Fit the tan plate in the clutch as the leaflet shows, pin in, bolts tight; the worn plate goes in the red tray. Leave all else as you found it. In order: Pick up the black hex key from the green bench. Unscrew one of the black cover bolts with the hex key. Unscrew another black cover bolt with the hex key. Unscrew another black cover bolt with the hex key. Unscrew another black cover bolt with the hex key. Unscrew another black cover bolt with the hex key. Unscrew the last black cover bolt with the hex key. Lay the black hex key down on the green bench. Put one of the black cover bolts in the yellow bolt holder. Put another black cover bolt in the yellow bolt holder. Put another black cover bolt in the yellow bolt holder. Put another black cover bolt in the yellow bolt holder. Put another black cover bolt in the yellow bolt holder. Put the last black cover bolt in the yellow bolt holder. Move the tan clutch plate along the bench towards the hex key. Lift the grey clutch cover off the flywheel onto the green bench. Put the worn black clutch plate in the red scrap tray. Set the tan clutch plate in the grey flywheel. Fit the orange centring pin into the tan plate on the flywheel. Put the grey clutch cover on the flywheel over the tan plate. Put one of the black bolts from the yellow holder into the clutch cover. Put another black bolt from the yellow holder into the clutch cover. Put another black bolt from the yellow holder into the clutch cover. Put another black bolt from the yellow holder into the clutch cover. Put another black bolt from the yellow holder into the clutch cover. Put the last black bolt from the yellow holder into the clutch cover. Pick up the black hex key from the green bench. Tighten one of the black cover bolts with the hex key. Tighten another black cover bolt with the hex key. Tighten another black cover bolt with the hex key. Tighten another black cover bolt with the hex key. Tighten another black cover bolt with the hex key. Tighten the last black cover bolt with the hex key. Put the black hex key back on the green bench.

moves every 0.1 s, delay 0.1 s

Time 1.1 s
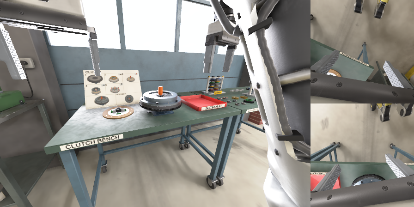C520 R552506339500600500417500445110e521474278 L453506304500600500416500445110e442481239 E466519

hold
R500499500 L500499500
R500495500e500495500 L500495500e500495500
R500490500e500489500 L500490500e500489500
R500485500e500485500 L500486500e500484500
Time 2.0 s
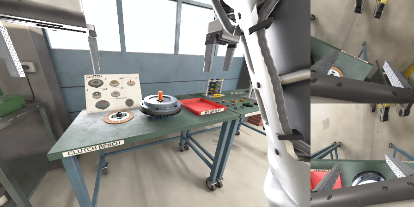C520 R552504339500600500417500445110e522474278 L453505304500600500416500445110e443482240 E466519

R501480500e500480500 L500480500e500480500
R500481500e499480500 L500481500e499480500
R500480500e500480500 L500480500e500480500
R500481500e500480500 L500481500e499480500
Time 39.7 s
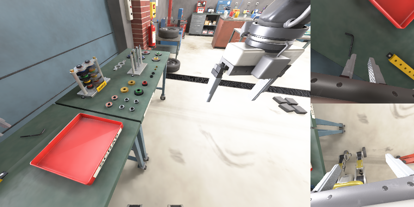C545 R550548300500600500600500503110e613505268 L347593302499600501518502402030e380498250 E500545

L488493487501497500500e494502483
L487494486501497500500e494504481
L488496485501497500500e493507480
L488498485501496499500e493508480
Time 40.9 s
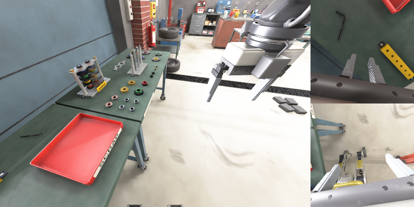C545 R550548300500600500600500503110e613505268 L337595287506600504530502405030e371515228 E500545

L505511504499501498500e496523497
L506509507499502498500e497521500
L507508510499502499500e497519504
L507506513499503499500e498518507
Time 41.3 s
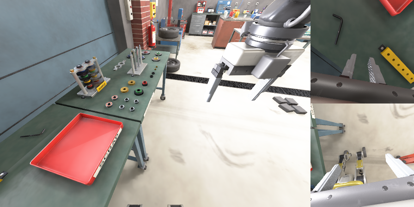C545 R550548300500600500600500503110e613505268 L340600289509600503528500404030e370524228 E500545

L507504516499503500500e498516510
L507502517499503501500e498513510
L506498518500504501500e500510511
L506497518500504502500e500509512
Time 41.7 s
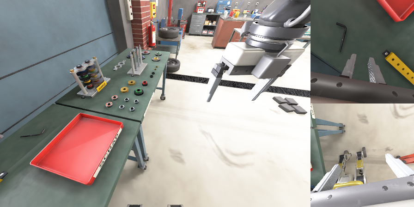C545 R550548300500600500600500503110e613505268 L343600297509600501522499403030e369530233 E500545

L505495518500503502500
L504493517499503503500
L503492515499503503500
L503492514500503503500e500503509
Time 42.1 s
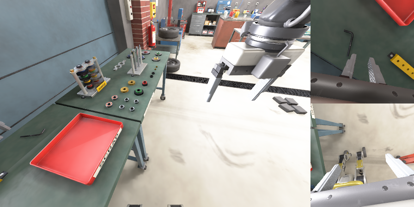C545 R550548300500600500600500503110e613505268 L345597304505600500518499402030e370533238 E500545

L502492513500502503500e500501508
L501493510500502502500e500500508
L501494508500501502500e500500506
Re500500499 L500496506e500498504
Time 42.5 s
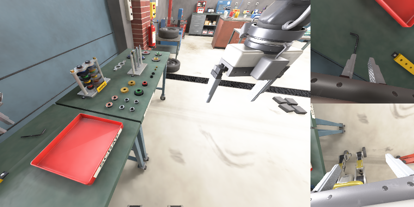C545 R550549300500600500600500503110e613505268 L345595309501600500515500401030e370534241 E500545

L501497504500501501500
hold
L500500500500500500500
hold
hold
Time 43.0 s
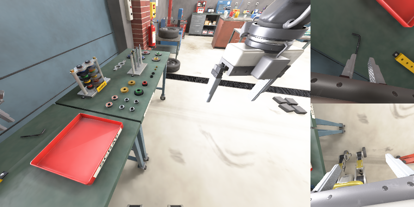C545 R550549300500600500600500503110e613505268 L345594310500600500515500401030e370533242 E500545

L500501500
L496508501
L492517502
L487528504
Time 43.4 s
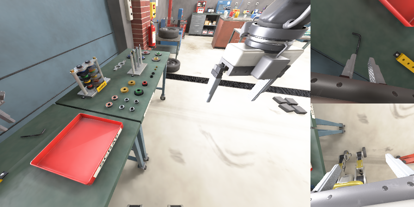C545 R550549300500600500600500503110e613505268 L344597310500600500515500401030e370534244 E500545

L484537505
L484539504
L487537503
L492530502
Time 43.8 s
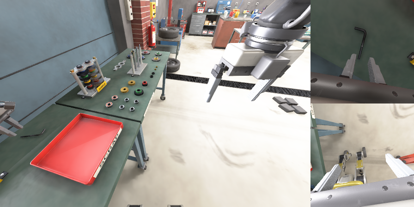C545 R550549300500600500600500503110e613505268 L338612312500600500515500401030e372539250 E500545

L496523501
L499518500
L500515500
L500511500
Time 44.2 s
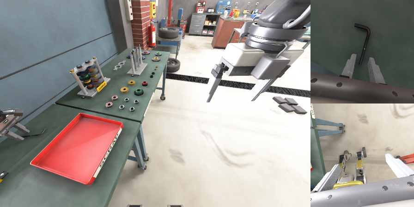C545 R550549300500600500600500503110e613505268 L336622312500600500515500401030e375544256 E500545

L500507501
hold
hold
hold
R499500501500500500460 L500504500500501500470
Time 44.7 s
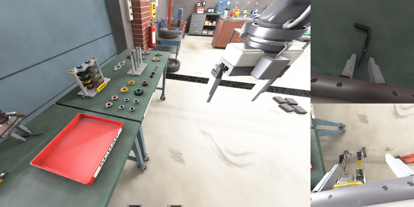C545 R550549300500600500600500503110e613505268 L336623312500600500515500401030e375545257 E500545

R499500501500500500460
R499500500500500500460
R499500500500500500460
R499500501500500500460
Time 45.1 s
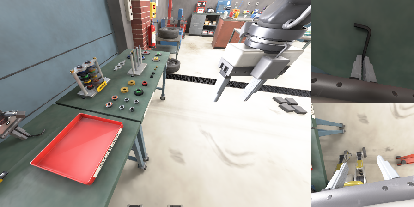C545 R550549300500600500600500503056e613505268 L336623312500600500514500401006e375545256 E500545

R499500501500500500483
hold
hold
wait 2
R498499501 L500498501
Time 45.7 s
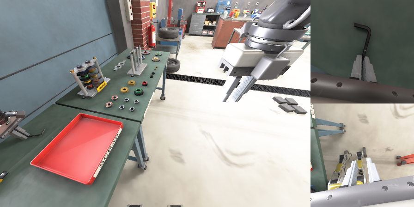C545 R550549300500600500600500503023e613505268 L336623312500600500514500401006e375545256 E500545

R495499502 L500488501500499500500
R491499502 L503472500500496500500
R489499502 L508457500500491500500
R486499503 L513447499500484500500
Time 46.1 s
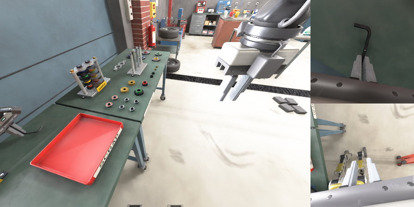C545 R547548301500600500600500503023e611503270 L338612312499600500521500402006e373540251 E500545

R482499504 L519441499500477499500
R479498505 L525441499498474498500
R478498505 L532445498495473497500
R477499506 L543453496492475495500
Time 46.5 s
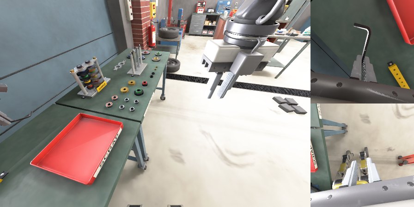C545 R539548303500600500600500503023e606501275 L346590312501600499550499414006e371534245 E500545

R476499506 L556462493489477491500
R476498505 L565471491487480487500
R476498505e489496508 L570478491486484485500e501496507
R476498506e479495512 L572484491486486483500
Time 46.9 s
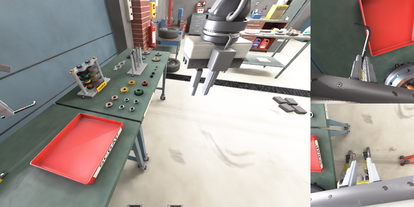C545 R527547305500600500600500503023e596497282 L375573308520597483575474439006e371531246 E500545

R476497506 L572486492487487481500
R476498506 L572489493487487479500
R476499505 L572489494488488478500
R477498505 L573488495489488478500
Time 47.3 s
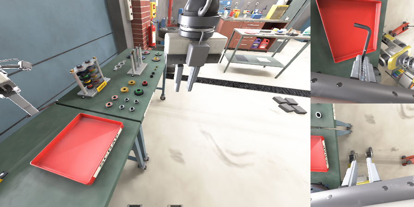C545 R517546308500600500600500503023e586495287 L406568304550582473573443461006e371532248 E500545

R477498505 L573488495490487478500
R476498506 L572488496491487478500
R476498506 L571488497493487477500
R476498506 L571488497494487476500
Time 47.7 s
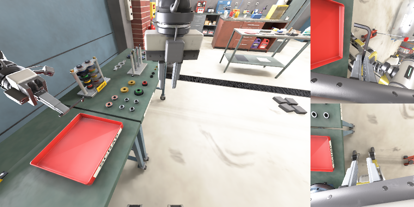C545 R506545311500600500600500503023e575494291 L437563302577559475556419482006e371533247 E500545

R476498505 L571488497494487476500
R476498505 L570488498495487476500
R477499505 L569489499496487477500
R479501505 L565489500498487478500
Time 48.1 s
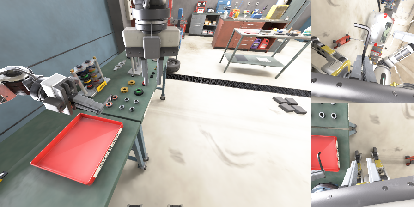C545 R496544313500600500600500503023e565494293 L467558300595527488527404497006e372537249 E500545

R481505505 L558490500499488479500
R485508504 L546492500499490483500
R491510502 L533495501499492489500e508514516
R496510501 L520497501500495493500
